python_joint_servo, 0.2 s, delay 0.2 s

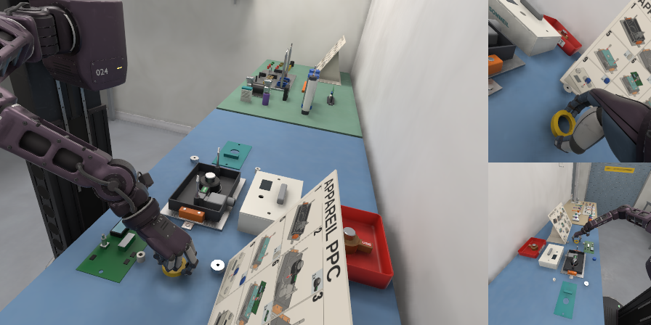R joints 88 58 -120 86 66 -26 37, 559 -303 882, 0 0 -100, 98 18 0, 39, tips 13 14 104, 20 65 106, 5 65 105, -8 34 52, -17 33 47. Torso joints 704. Base. Camera 806 -632 1358, -31 80 -50, 90 42 11
arm.servo_j([1.541, 1.012, -2.087, 1.503, 1.150, -0.448, 0.654])
arm.gripper.move(0.039)
arm.move_thumb(0.013, 0.014, 0.104)
arm.move_index(0.020, 0.065, 0.106)
arm.move_middle(0.005, 0.065, 0.105)
arm.move_ring(-0.008, 0.034, 0.052)
arm.move_little(-0.017, 0.033, 0.047)
torso.move(0.704)
base.move(0.000, 0.000, 0.000)

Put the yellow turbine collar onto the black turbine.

arm.servo_j([1.697, 1.064, -2.079, 1.628, 1.221, -0.595, 0.621])
arm.gripper.move(0.024)
arm.move_thumb(0.014, 0.028, 0.102)
arm.move_index(0.019, 0.057, 0.104)
arm.move_middle(0.005, 0.058, 0.104)
arm.move_ring(-0.008, 0.034, 0.050)
arm.move_little(-0.017, 0.033, 0.045)
torso.move(0.706)
